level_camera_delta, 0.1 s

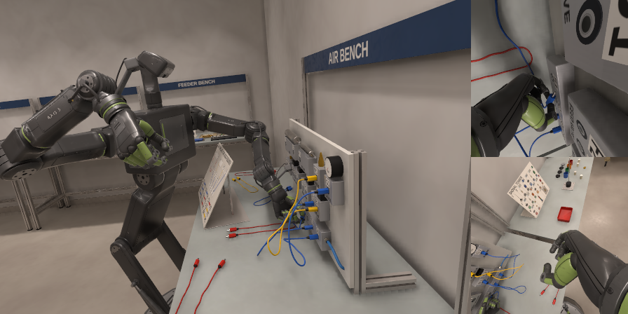R -164 140 597, 63 72 30, 7 34 -94, 14, tips 17 26 106, 17 67 108, 7 43 75, -10 40 66, -21 39 60. L 187 480 886, 54 30 -79, 0 -94 -35, 3, tips 19 -33 107, 19 -57 110, 6 -45 62, -10 -43 56, -22 -42 51. Base. Camera 554, -3 25 97, 99 11 0

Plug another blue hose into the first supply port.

R500500500500500500499t500500500i500500500m500500500r500500500l500500500 L488502495500501500507t500507500i498493498m500500502r500501501l500501501 B500500500
